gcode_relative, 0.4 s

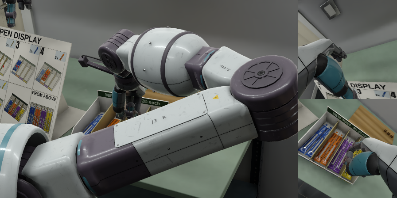R 505 -340 95, -33 10 -94, 90 -27 -34, 0, tips 44 95 117, 40 136 149, 7 50 80. L 783 6 321, 0 0 -100, -100 0 0, 119, tips 22 14 152, 30 -130 154, 6 -130 154. Base. Camera -589 -543 852, 85 10 -52, 9 -99 -5

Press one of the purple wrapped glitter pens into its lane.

T1 G91 G1 X1.0 Y-0.7 Z38.0
